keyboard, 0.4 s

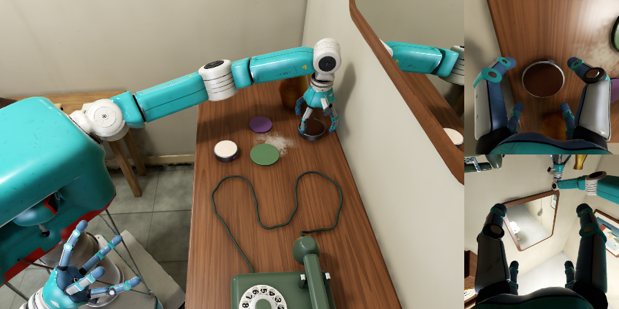R -258 544 249, 79 -34 51, -58 -67 46, 126, tips 0 -73 123, 72 0 123, 0 72 123, -72 0 123. L 218 635 702, 0 100 0, -70 0 -72, 103, tips 0 58 123, 58 0 123, 0 -58 123, -58 0 123. Camera 688, -4 74 67, 100 5 0

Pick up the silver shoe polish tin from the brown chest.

R> d2 f5 i1 l4 L> a2 f1 w7
